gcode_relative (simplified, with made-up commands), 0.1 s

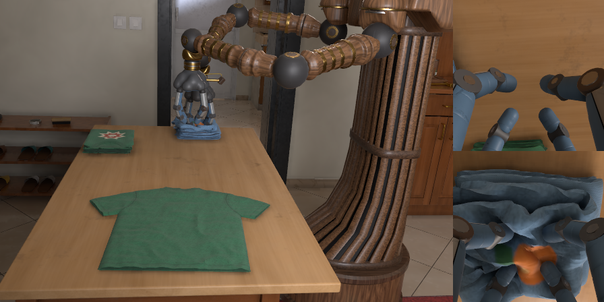R 697 -74 50, 0 0 -100, -70 72 0, 55, tips 0 -38 178, 37 0 178, 0 36 177, -37 0 178. L 745 157 139, 0 0 -100, -66 75 0, 47, tips 0 33 179, 33 0 179, 0 -33 179, -33 0 179. Base. Camera 824 1810 584, -13 -94 -33, -99 11 5

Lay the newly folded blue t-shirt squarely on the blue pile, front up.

T1 G91 G1 X-0.2 Y0.0 Z3.1 A0.0 B0.0 C0.0 S79.1
T1 M100 (thumb) 0.0 -7.6 0.0
T1 M100 (index) 8.2 0.0 0.0
T1 M100 (middle) 0.0 8.2 -0.4
T1 M100 (ring) -7.7 0.0 0.0
T2 G91 G1 X0.0 Y0.0 Z0.0 A0.0 B0.0 C0.0 S46.3
